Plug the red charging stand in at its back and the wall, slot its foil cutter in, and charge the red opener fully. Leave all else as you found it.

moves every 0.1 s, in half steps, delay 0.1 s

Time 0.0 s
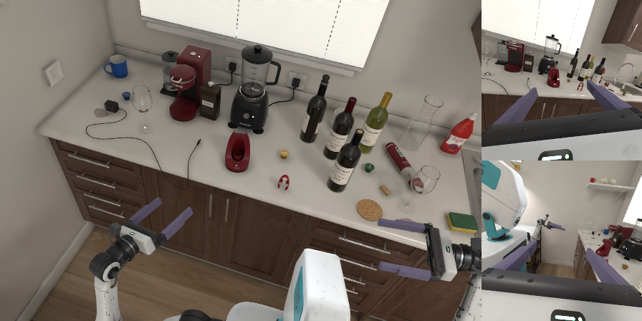C547 R617705375404513524524504597128e680763325 L474731416557507582577461449128e437796333

hold
R500496500 L500496500
R500488500e500488500 L500488500e500488500
R500478500e500478500 L500476500e501476498
R500468500e500466497 L500468500e501466498
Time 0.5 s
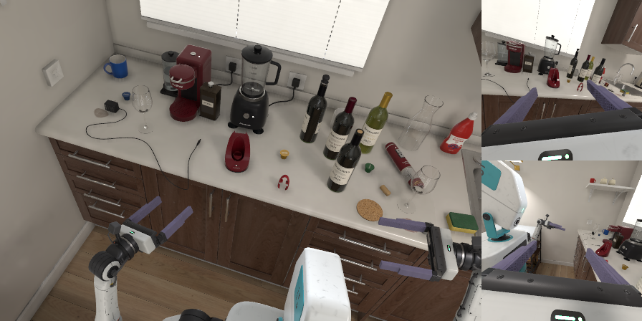C547 R617702375404513524524504597128e680760326 L474728416557507582577461449128e437793333

R500458500e500458500 L500460500e499460502
R500448500e500452506 L500450500e493452505
R500454500e499456504 L500452500e495454503
R500462500e500460500 L500460500e500460500
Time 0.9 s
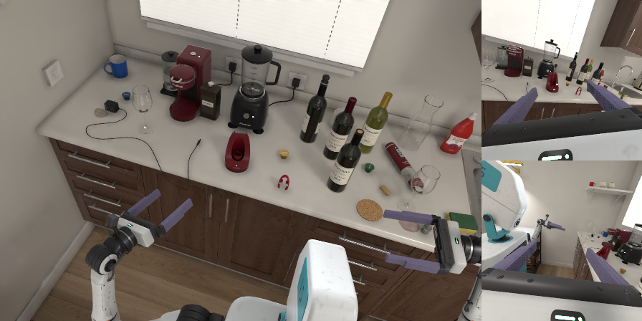C547 R617692375404513524524504597128e680750326 L475718416557507582577460449128e436783334

R500462500e501462498 L500462500e503462500
R500460500e500460500 L500460500e500460500
R500458500e500460500 L500460500e500460500
R500458500e500458500 L500458500e500460500
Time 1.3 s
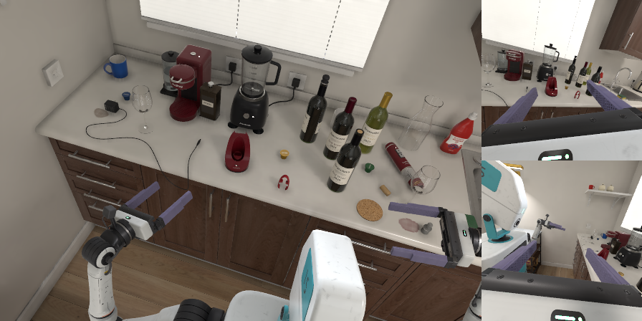C547 R617683375404513524524504597128e680742326 L475709416557507582577461449128e436775334

R500458500e500458500 L500458500e500458500
R500460500e500460500 L500458500e500458500
R500460500e500460500 L500460500e500460500
R500464500e501462498 L500464500e503464500
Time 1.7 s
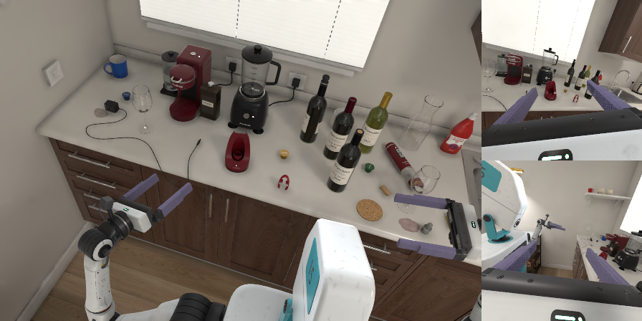C547 R617674375404513524524504597128e680732326 L475700416557507582577461449128e436765334

R500462500e500462500 L500462500e501462498
R500460500e500460500 L500460500e500460500
R500460500e500460500 L500462500e500462500
R502464501e500462500 L500464500e501464498
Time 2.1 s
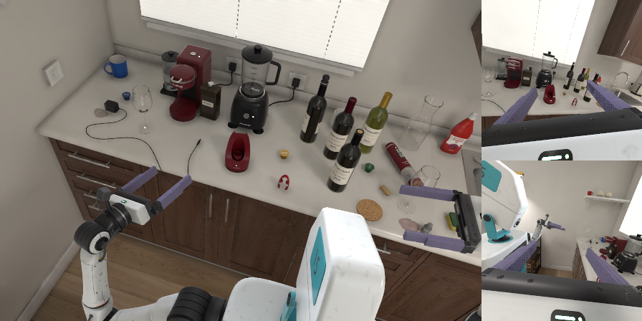C547 R617665375404513524524504597128e680724326 L475691416557507582577461449128e436757334

R500464500e500464500 L500462500e501462498
R500468500e501466496 L500466500e505466497
R500478500e501474493 L500478500e508476494
R500490500 L500490500
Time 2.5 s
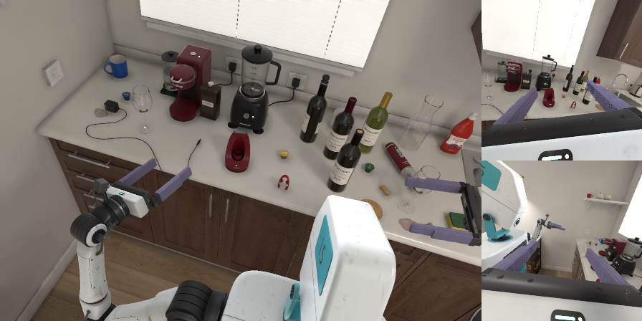C547 R617659375404513524524504597128e680716325 L475684416557507582577461449128e437749333

hold
hold
hold
hold
R500498500
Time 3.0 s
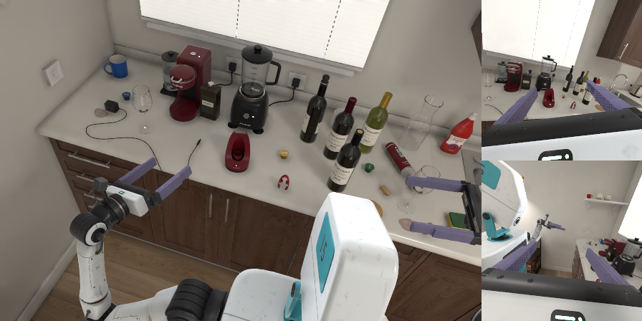C547 R617658375404513524524504597128e680716325 L474684416557507582577461449128e437749333

L500500500 B501500503
B502500512
B503500523
L497500500 B505500533
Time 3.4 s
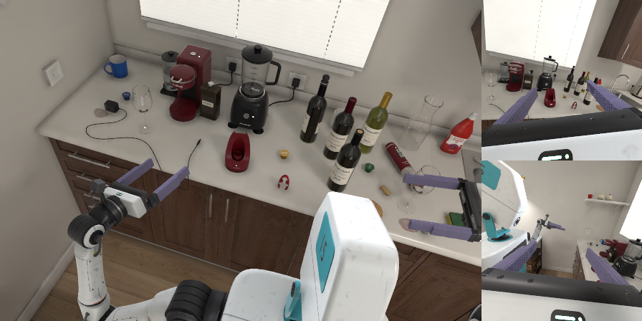C547 R614658379403513520521504598128e679716331 L471684414554507584579461452128e436749330

B507500542
R499500502 B508500551
L500500500 B509501558
L498500499 B510501565
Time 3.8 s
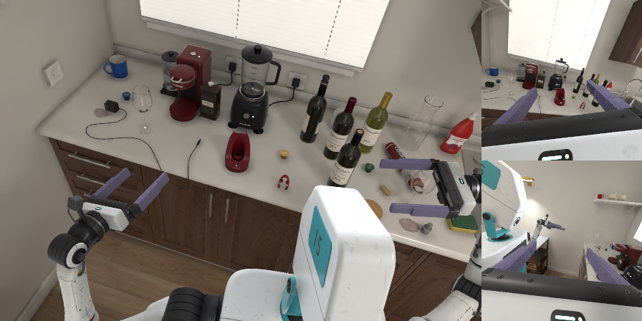C547 R602658391401513505506504600128e674716353 L454684404541507591585461465128e433749316

B511501570
R499500502 B512501574
L500500500 B512501577
B512501578
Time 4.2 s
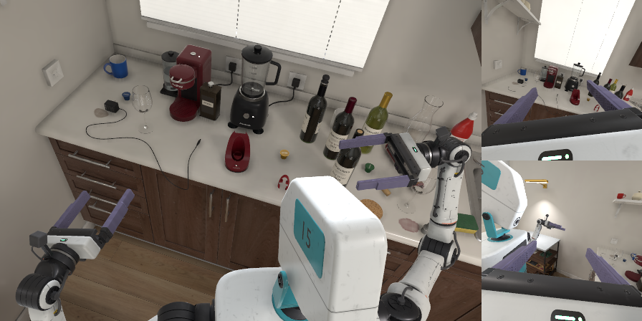C547 R580658405402513482483504598128e658716385 L434684384519507598591461485128e433749294

B512500577
B512500575
B512501571
R500500500500500500500 B511501567
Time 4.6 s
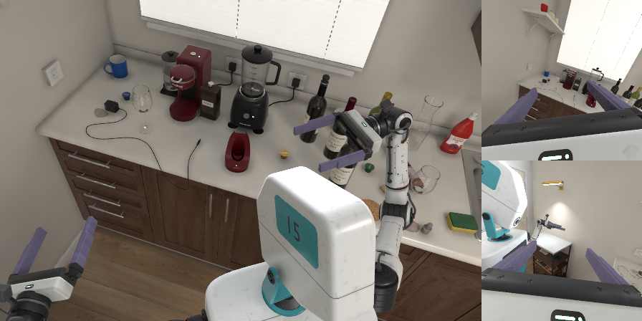C547 R555658415409513460460504592128e636716413 L418684360496507600592461506128e439749272

B509501561
B508500553
B507500545
B506500536
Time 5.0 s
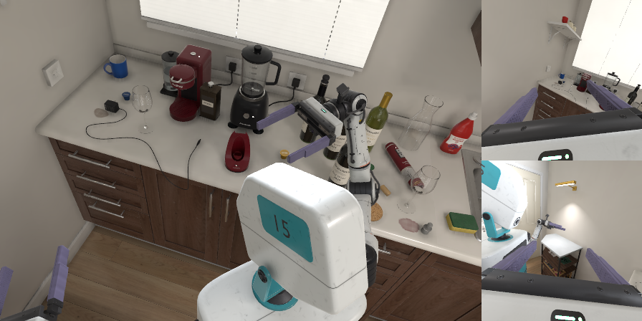C547 R536658418417513445445504584128e616716430 L410684340479507598589461522128e445749257

L500500503 B504500526
B503500516
R506500500 L503498503 B502500505
B506500493
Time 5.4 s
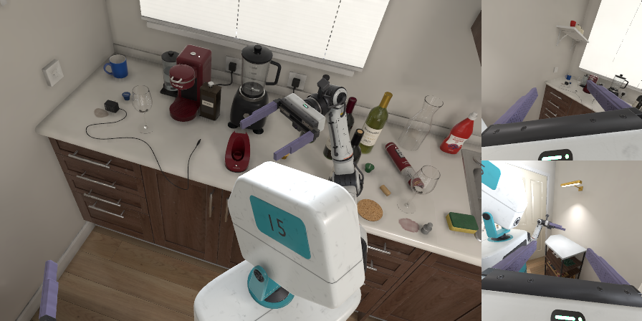C547 R530658418420513441441504581128e609716435 L408684335474507596588461527128e448749253

R502500501 B514500482
B524500471
L498502506 B534499459
B542498449
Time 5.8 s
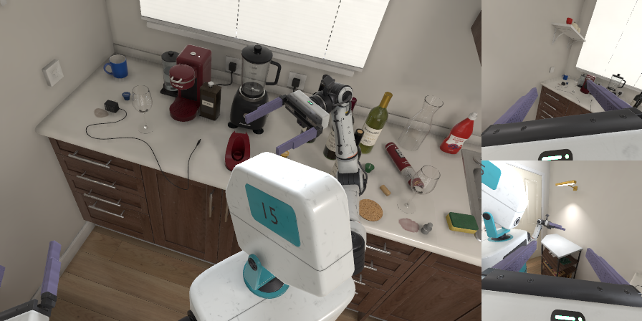C547 R534658427415513448448503585128e614716437 L405684355482507598590460519128e437749270

R502500504 L500500506 B548497442
B553497435
R502500501 B558496429
B561496426
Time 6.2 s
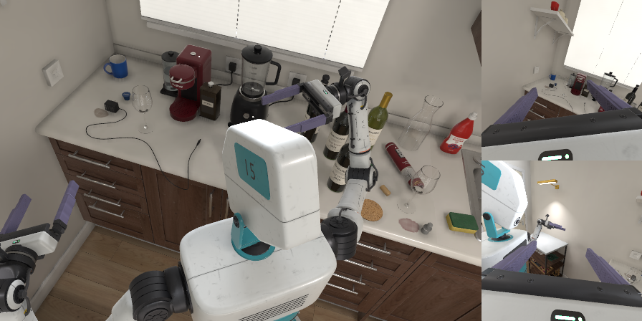C547 R545658448407513466466503594128e626716442 L404684403502507600592460501128e419749314

B562496425
B561496425
B559495427
B556496431
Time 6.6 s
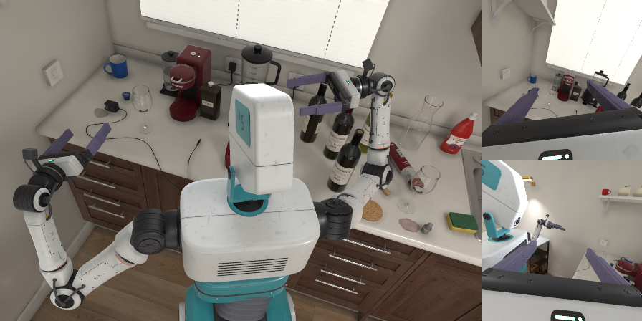C547 R565658472401513491492504600128e640716445 L418684465528507596589460477128e409749368

B551497437
R500500497 B545498444
B538498453
B530499463
